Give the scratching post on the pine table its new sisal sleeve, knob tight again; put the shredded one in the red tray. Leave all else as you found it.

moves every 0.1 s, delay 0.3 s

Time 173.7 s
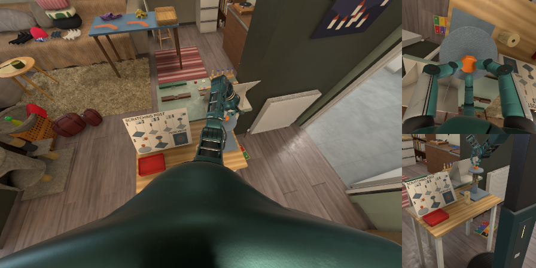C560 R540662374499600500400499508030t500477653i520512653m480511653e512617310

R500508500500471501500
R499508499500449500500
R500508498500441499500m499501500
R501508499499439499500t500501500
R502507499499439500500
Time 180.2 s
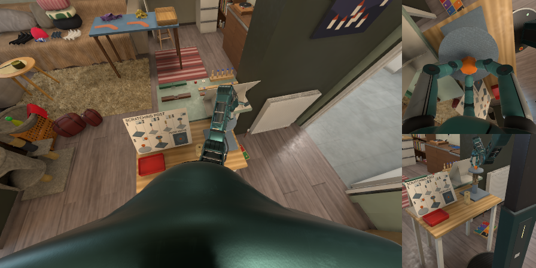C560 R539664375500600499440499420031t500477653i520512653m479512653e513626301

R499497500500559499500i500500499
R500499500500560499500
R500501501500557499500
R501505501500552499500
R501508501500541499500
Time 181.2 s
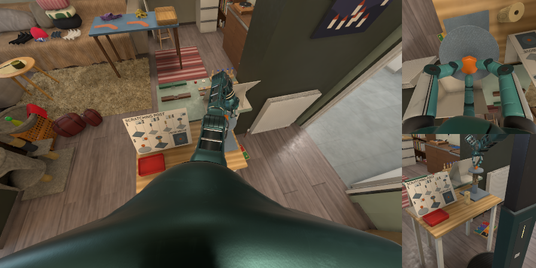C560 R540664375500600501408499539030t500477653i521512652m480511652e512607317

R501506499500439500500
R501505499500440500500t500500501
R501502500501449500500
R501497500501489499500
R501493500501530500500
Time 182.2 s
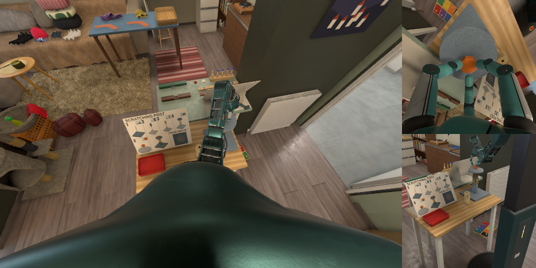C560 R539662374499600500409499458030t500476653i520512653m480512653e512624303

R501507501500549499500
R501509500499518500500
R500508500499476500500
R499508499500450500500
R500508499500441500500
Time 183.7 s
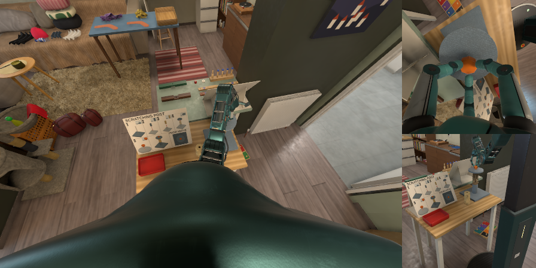C560 R539662374499600500424499435029t500478652i520512653m480512653e513626301

R500502501500557499500
R501506501500552500500
R501509500500529500500
R501508500500488500500
R499508500500456500500
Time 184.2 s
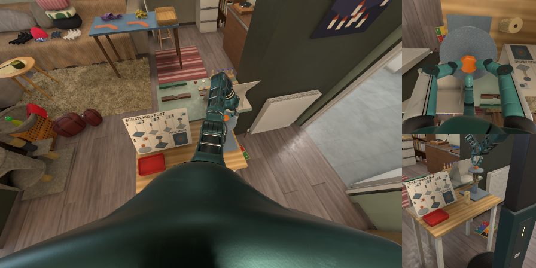C560 R539662374500600500406500535030t500477652i520512653m480512653e512611314

R500508499500443500500
R501508500500439500500
R501507500500438500500
R500506500500439500500t500500501
R500505500501441500500
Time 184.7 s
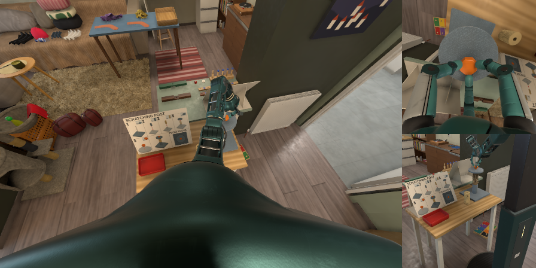C560 R540664375499600500400499490030t500476652i520512652m480512653e512616312

R500501500501463500500
R500495500501507500500t500500501
R500492501501530500500
R499494502501521499500
hold
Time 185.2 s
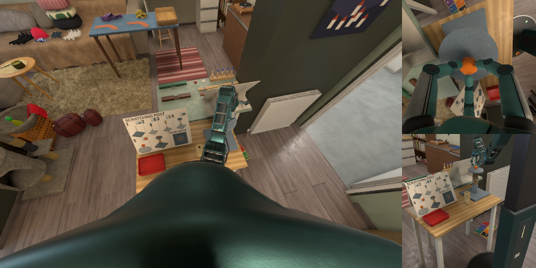C560 R539663374499600499441499420031t500476653i521512653m479512653e514627300

hold
R501499499500500500500
R501500500500511500500t500496500i503502500m497502500
R501500500500533500500t500490500i508505500m492505500
R499500501500551500500
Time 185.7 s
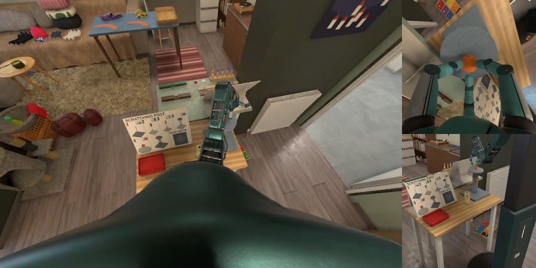C560 R540661374500600500422500438030t500477653i520512653m480512653e512625302

R499500501499558500500m494504500
R500502501499557500500
R501505500500553499500
R501508500500546499500
R501510499500528500500
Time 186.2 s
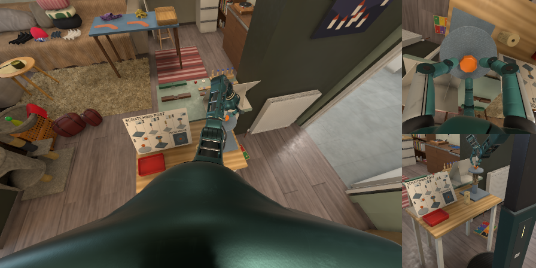C560 R540662374499600500400499508048t500467653i528516653m472516653e511617310

R500511499500510500500
R499508499
R499503500
hold
hold
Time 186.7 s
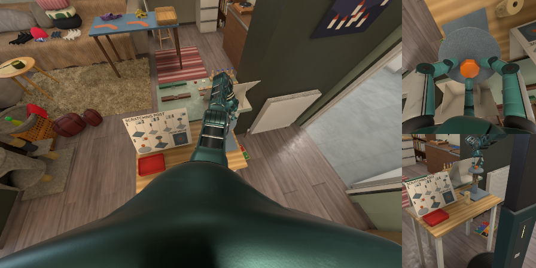C560 R540667374500600500419500559049t500467653i528516653m471517653e513602319

Rt500505500i497498500m503498500
Rt500507500i495497500m505497500
hold
Rt500507500i495497500m505497500
Rt500502500i495497500m505497500
Rt500501499i497499499m501499499
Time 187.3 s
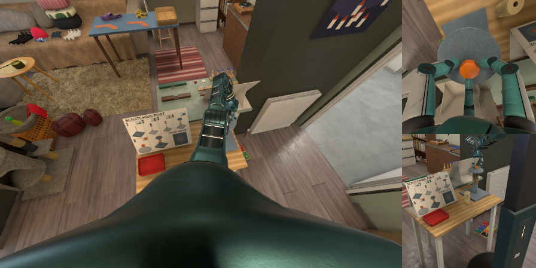C560 R540667374500600500419500559044t500471653i526515653m473515653e513602320

Rt500506498i495497498m505497498
Rt500510497i491495496m509495496
R500500501500497500500t500512496i488493495m512493495
R500500502500481500500m512493495
R499500502500464500500i488493495
R499500502500455500500
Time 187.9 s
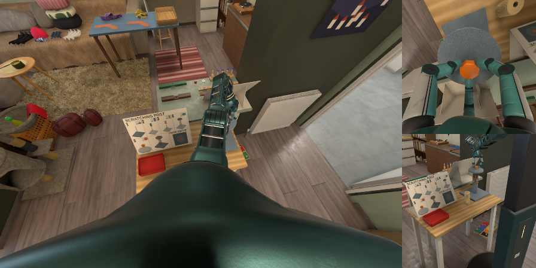C560 R540667374500600500419500558035t500475653i523513653m477513653e513602320

R499500502500453500500
R499500502501453500500
R499500501501454500500
R499500501501454500500
R499500501501454500500
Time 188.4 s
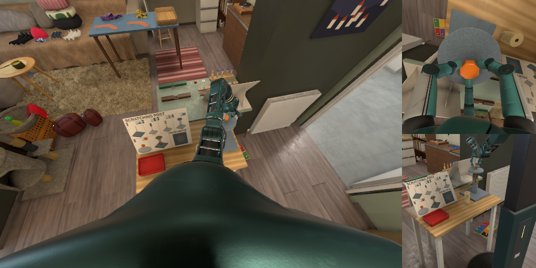C560 R540667374500600499400500493035t500475653i522513653m477513652e511616311

R499500500500454500500
R499499500500457500500
R499497500501473501500
R500496500501490501500
hold
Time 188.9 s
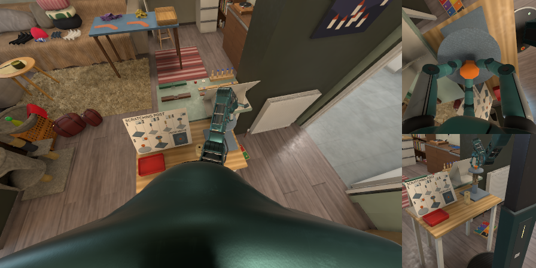C560 R540667375500600499440500420035t500475653i522513653m477513652e513627300

hold
hold
R499493497
R497487491500501500500
R495487477500503500500
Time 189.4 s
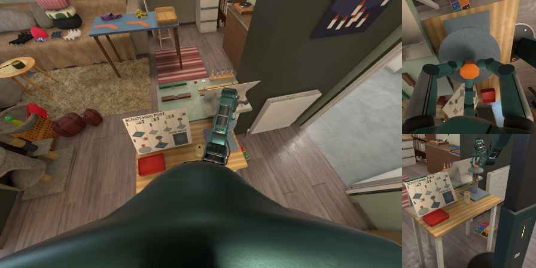C560 R540666375500600500453500412035t500475653i522513653m477513652e515628298

R495491462499506500500
R498499452499508500500
R502508449499510500500
R508520452499512500500
R513530459499512500500
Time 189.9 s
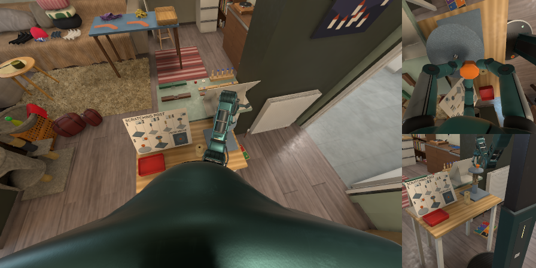C560 R538661363500600501448500415034t500476653i522513653m477513653e513632292

R516539467499512500500
R515545475499511500500
R514549482500510500500
R512551485500508500500
R511552487500507499500
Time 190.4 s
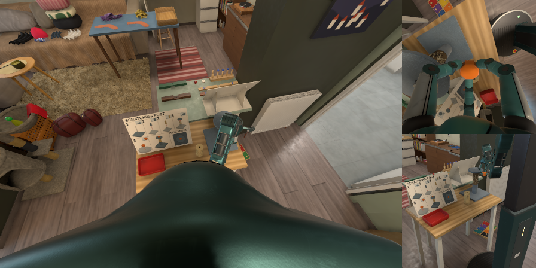C560 R543675341500600500431500427034t500476653i522513653m477513653e510642273

R509552489500505499500
R507552491500504500500
R506553492500503500500t500509496i488495495
R504553493501503499500i488495495
R503552493501503499500i488495495
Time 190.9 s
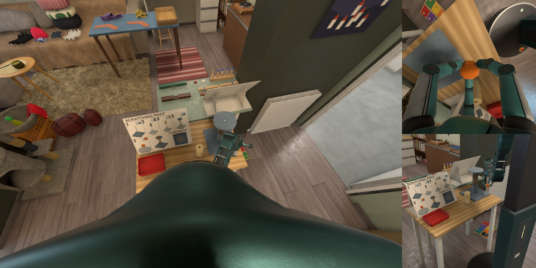C560 R549703334500600500422499437034t500476653i522513653m477513653e508645263

R502548495i488495495
R501541498501501499500i488495495
R500528499i488495495
R499516500500501500500i488495495
R500506500i488495495
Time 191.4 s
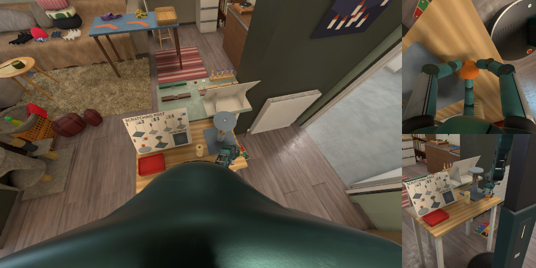C560 R551731330500600500420499441034t500476652i522513653m477513653e510644266

Ri488495495
R500500500i488495495
Ri488495495
Ri488496495
Rt500507497i491497496m509495496
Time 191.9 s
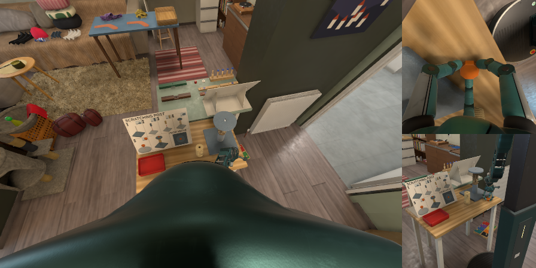C560 R551737330500600500419500441034t500476652i522513652m477513653e512643270

R500500500500499500500t500502499i497499499m503498499
Rt500499500i501500500m499500500
Rt500499500
R500498500t500498500i502501500m499501500
R500489500t500498500i502501500m498501500
R500478501t500494500i505503500m495503500
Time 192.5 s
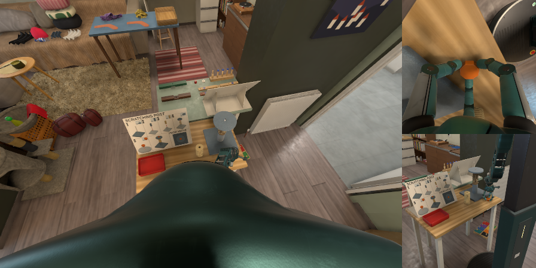C560 R551737330500600500419500441037t500474653i523513653m475514653e512643270

R498465502t500489500i509505500m491505500
R497455506t500485500i513507500m488507500
R495451509t500483500i515509500m485508500
R494450510500499500500t500486500i513507500
R494450510500498500500
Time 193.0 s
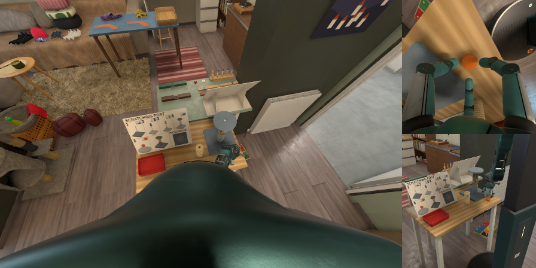C560 R551725331500600500419500441053t500466653i529517653m469518653e510644265

R494450510499498501500
R494450509499498501500
R494449509
R493450511
R493450514
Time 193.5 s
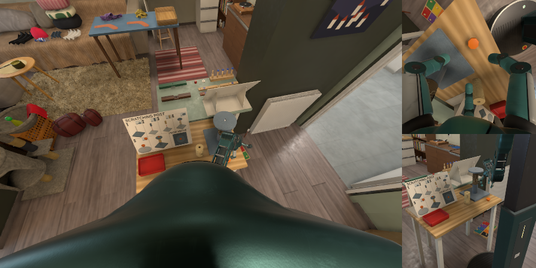C560 R548698336500600500421500439084t500450653i544525653m457525653e508645264

R494453519
R494457525
R493465534499501500500
R493474542499502500500
R492484548500502500500
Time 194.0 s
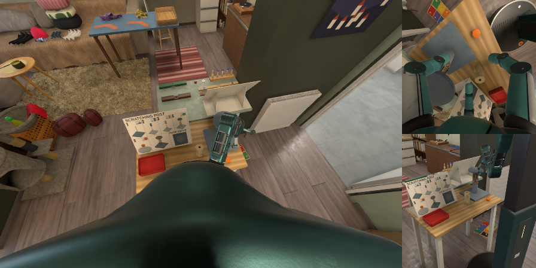C560 R544672344500600501421500438085t500449653i544525653m456525653e510642274

R493493549500502500500
R495500543
R496505534
R498509519
R499510508
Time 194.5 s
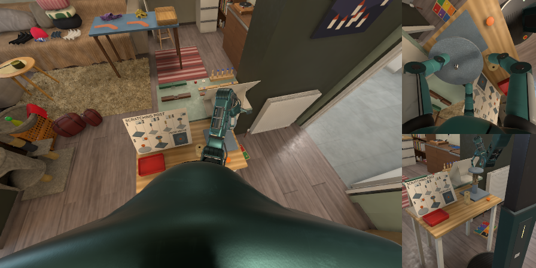C560 R540662367500600499419499441085t500449653i544525653m456525653e512630295

R500507502
hold
hold
hold
hold
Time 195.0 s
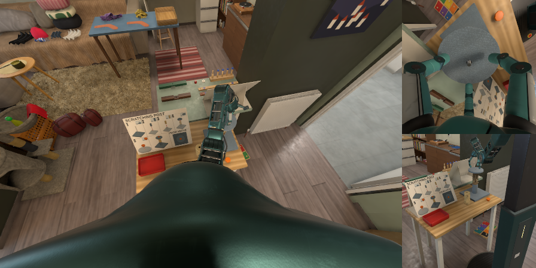C560 R540666374500600499419500441085t500449653i544525653m456525653e512625302

Rt500491500i508505500m492505500
Rt500472498i525514498m475515498
Rt500454490i541523490m459524490
Rt500453484i541524485m458524485
Rt500469485i530517485m470517485
hold
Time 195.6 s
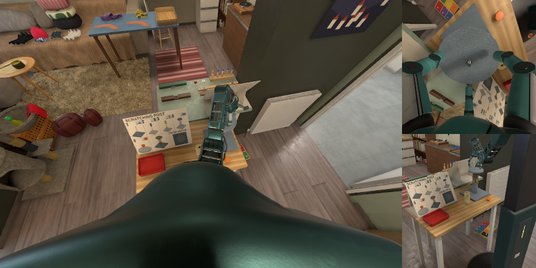C560 R540666374500600500419500441118t500432653i558533653m442533653e512625302

hold
Rt500494495
Rt500498498
R500502500t500508506i497498502m503498502
R499509500t500514510i492495505m508495505
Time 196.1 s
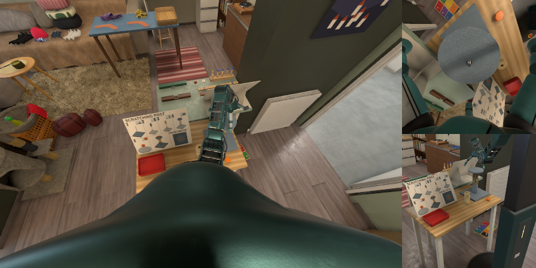C560 R540666374500600500419500441148t500393637i594554637m406554637e512625302

R499518500t500513510i489494508m511494508
R499522499t500511508i489494508m511494508
R500520500t500507505i490494507m509495507
R500511500t500502501i495497504m505497504
R500503500t500501500i496498503m505497503
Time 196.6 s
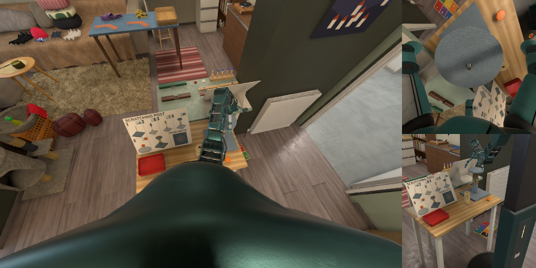C560 R539671374500600500419500441148t500405646i586550643m414550643e512626301

Rt500498498i499500500m502499501
Rt500502501i494497503m507496503
Ri496498503m503498503
Rt500503502i498499502
Rt500503503i498499502m501499502
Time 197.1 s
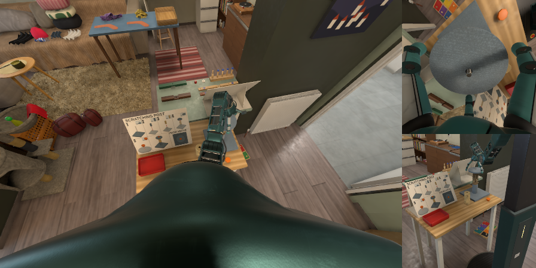C560 R539675374500600500419500441148t500409648i579545648m421545649e512627300

Rt500503503i496498502m505497502
Rt500504502i495497501m506496501
Rt500506501i495497501m506497501
Ri495497500m504498500
Rt500504500i495497500m504498500
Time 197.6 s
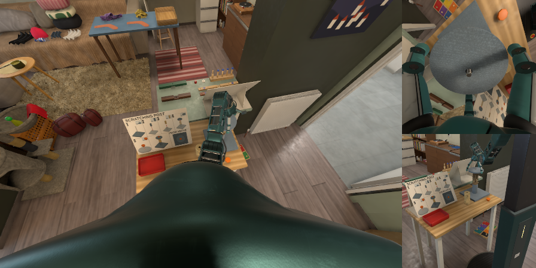C560 R539675374500600500419500441148t500413652i574543652m427542652e512627300

Rt500504500i499500500m499500500
Rt500502501i496498501m503498501
Rt500506503i491495504m509495503
Rt500509503i485491504m515492504
R500498500
R500489500
R500478500
